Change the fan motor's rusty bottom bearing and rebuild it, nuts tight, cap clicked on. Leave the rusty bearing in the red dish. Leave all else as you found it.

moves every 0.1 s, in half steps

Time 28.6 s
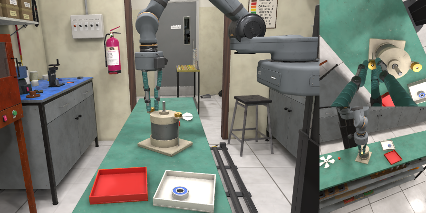C514 R489557484500600500598501521023e528439487

R499500503499388498500
R499500503499398498500
R499500503500412500510
R498500501500452500509
R500500500500496500500
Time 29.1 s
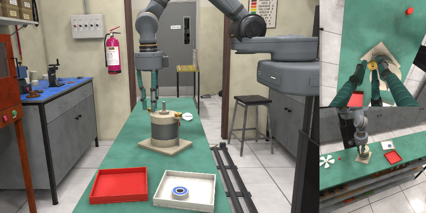C514 R489557484500600500561500579033e529440488

R500500500500540500500
R500500500502570499500
R500500500502592499500
R499500498500606500500
R500500500500612500500
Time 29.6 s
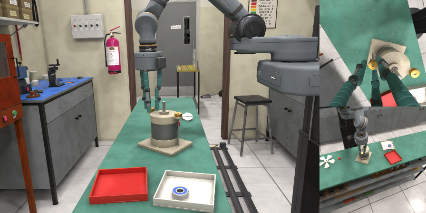C514 R489557484500600500599500515032e528439487

R500500500500614500500
R500500500502612499500
R500500500502614499500
R502500499503614501500
R502500499501612502500
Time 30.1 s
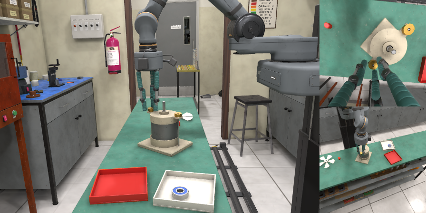C514 R489557484500600500563500422032e527438485

R500500500500612500500
R500500500500612500500
R499500498502612499500
R499500498502614499500
R500500500503614501500
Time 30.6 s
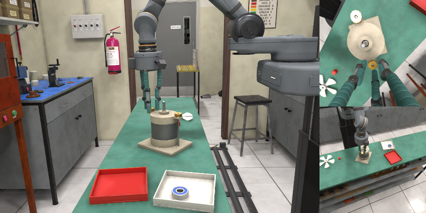C514 R489558484501600500464500407032e526438483

R500500500501614502500
R500500500501612502500
R500500500502612499500
R500500500502614499500
R500500500502614499500
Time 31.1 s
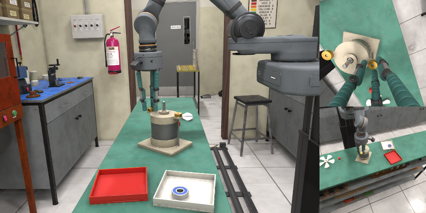C514 R489557484500600500401500484032e525437481

R500500500501612502500
R500500500501612502500e499498498
R500500500502612499500
R500500500502612499500
R499500498502614499500
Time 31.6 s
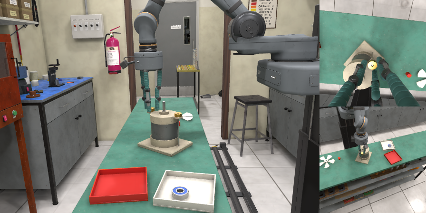C514 R489558484500600500437500577032e525437479

R499500498502610499500
R500500500500600500500
R500500500501582502500
R500500500502550499500
R502500499502518499500
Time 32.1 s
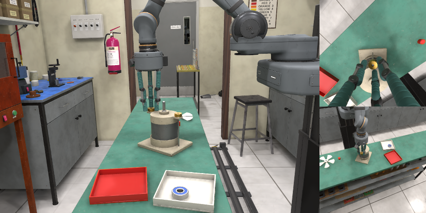C514 R489557484500600500502500600033e525437477

hold
R500500500500498500488
hold
R500500500500500500500
hold
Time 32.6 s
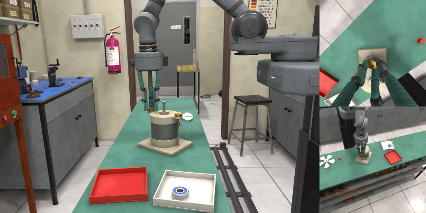C514 R489558484500600500502500600024e525437477

hold
hold
R500500500500500500495
hold
hold
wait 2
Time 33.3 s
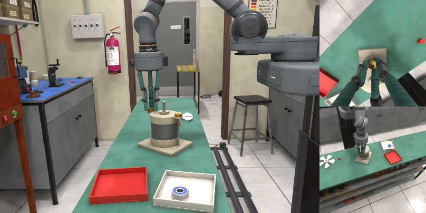C514 R489558484500600500502500600024e525437477

R500500500500462500500
R500500500500424500500
R500500500498402501500
R500500500498394501500
R500500500498388501500
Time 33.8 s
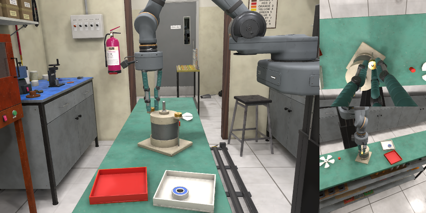C514 R489557484500600501432499574024e525437478

R500500500497388499500
R500500500497386499500
R500500500497388499500
R500500500497388499500
R500500500497388499500
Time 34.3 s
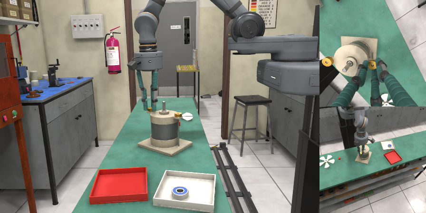C514 R489557484500600500402500478024e525437481

R500500500497386499500
R500500500497388499500
R500500500499388498500
R500500500499388498500
R502500499499386498500
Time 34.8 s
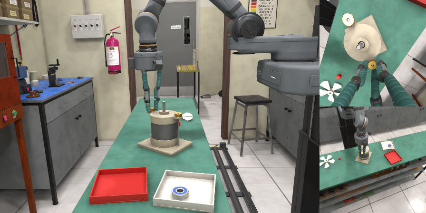C514 R489557484500600501470500405024e526437483

R502500499499388498500
R501500502499388498500
R501500502499386498500
R501500502499386498500
R501500502499386498500e506508513
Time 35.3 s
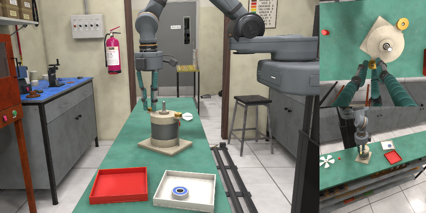C514 R489557484499600500567501426024e527438484

R501500502499388498500
R501500502499388498500
R501500502499388498500
R501500502499386498500
R501500502499386498500
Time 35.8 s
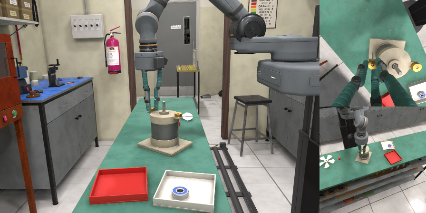C514 R489557484500600500598500521024e528439487

R501500502499388498500
R501500502499398498500
R499500503499412498510
R499500503500452500508
R499500503500496500500
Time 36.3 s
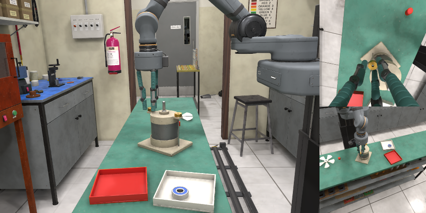C514 R489557484500600500561500579032e529440488

R502500499500540500500
R501500497500570500500
R500500500500594500500
R498500501500606500500
R498500501502610499500
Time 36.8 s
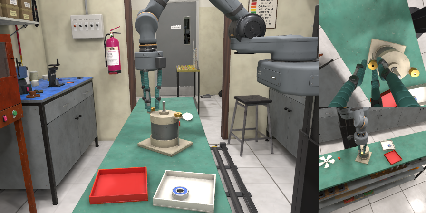C514 R489557484500600500599500516032e528439487

R500500500502612499500
R501500497502614499500
R500500500501614502500
R500500500501614502500
R500500500500612500500
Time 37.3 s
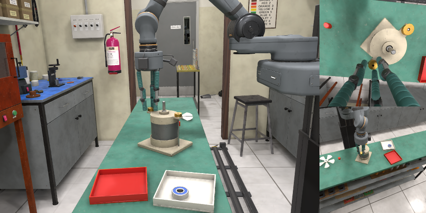C514 R489557484500600500562500422032e527438485

R500500500502612499500
R500500500502612499500
R500500500500612500500
R500500500501612502500
R500500500503614501500
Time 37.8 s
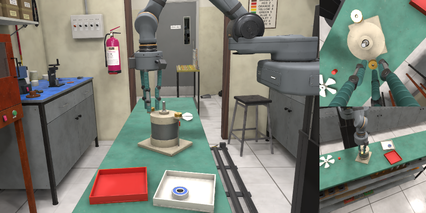C514 R489557484500600500465500406032e526438484

R499500498502614499500
R499500498500614500500
R500500500500614500500
R501500502502612499500
R500500500502614499500
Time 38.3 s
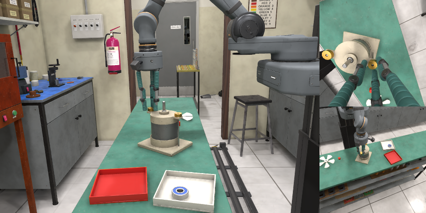C514 R489557484501600500401500484032e525437482

R499500498503612501500
R500500500503612501500
R502500499502612499500
R500500500502612499500
R500500500502612499500
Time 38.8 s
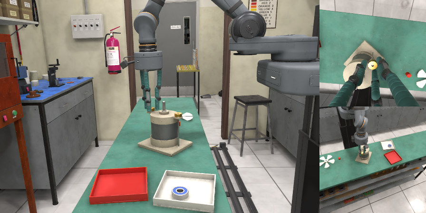C514 R489557484500600500436500577032e525437479

R500500500503612501500e501498497
R500500500503600501500
R500500500500584500500
R499500498500550500500
R499500498500518500500
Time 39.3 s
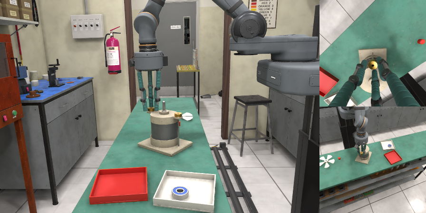C514 R489557484500600500502500600032e525437478

hold
R501500502500500500488
hold
R500500500
hold
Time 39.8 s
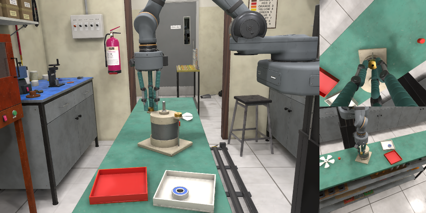C514 R489557484500600500502500600024e525437478

hold
hold
R500500500500500500495
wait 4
R500500500500462500500
R500500500500424500500
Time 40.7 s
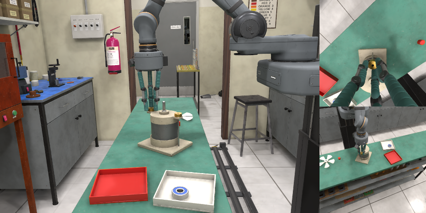C514 R489557484500600500492500600024e525437478

R500500500500402500500
R500500500498394501500
R500500500498388501500
R500500500497388499500
R500500500497388499500
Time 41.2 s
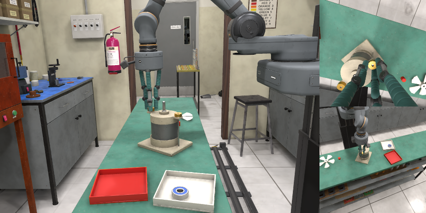C514 R489557484500600500413500549024e525437480

R500500500498388501500
R500500500498388501500
R500500500498388501500
R500500500497386499500
R500500500497386499500
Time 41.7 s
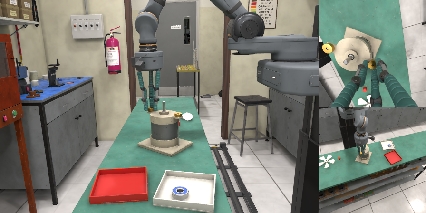C514 R489557484500600501414500450024e526437482

R500500500497386499500
R500500500497388499500
R500500500497388499500
R500500500499388498500
R500500500499388498500
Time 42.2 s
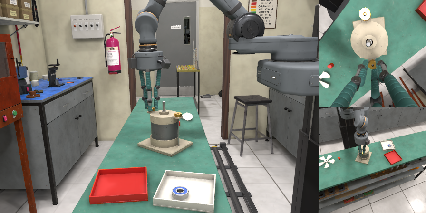C514 R489557484500600501501501400024e527438484

R500500500499388498500
R500500500499388498500
R501500502499386498500
R501500502499388498500
R501500502499388498500
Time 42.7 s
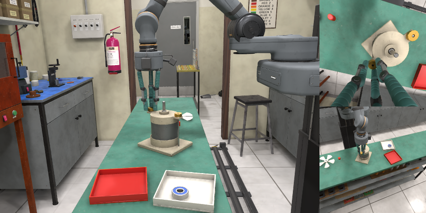C514 R489557484499600500587501450024e528438486

R501500502499386498500
R501500502499386498500
R501500502499388498500
R501500502499388498500
R501500502500396500500
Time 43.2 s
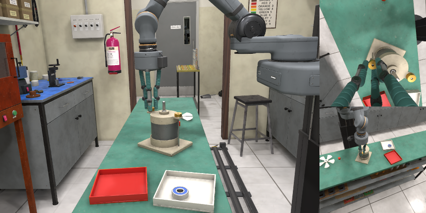C514 R489557484500600500587500549024e528439487

R501500502500412500510
R501500502500452500508
R501500502500496500500
R500500500500540500500
R499500498500570500500
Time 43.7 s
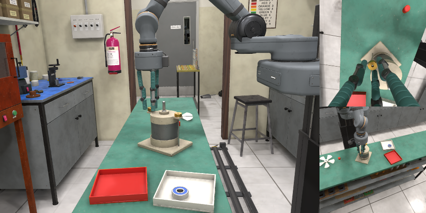C514 R489557484500600500570500571032e529439487

R499500498500592500500
R500500500502606499500
R500500500502612499500
R500500500500612500500
R500500500501614502500
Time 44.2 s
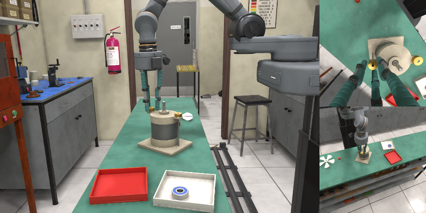C514 R489557484500600500599500485032e528439486

R500500500503614501500
R500500500502612499500
R500500500500612500500
R500500500500612500500
R500500500500614500500
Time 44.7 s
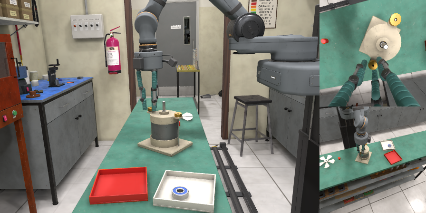C514 R489557484500600500536500407032e527438484

R500500500502612499500e500500500
R500500500503612501500
R500500500503612501500
R500498500501614502500
R499500498500614500500
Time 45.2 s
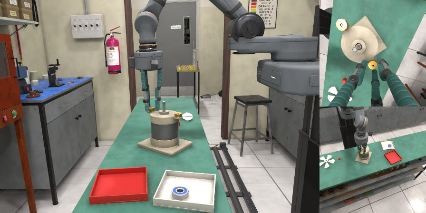C514 R489557484500600500437500422032e526437483

R500500500500612500500
R500500500502612499500
R500500500502612499500
R499500498503614501500
R500500500503612501500
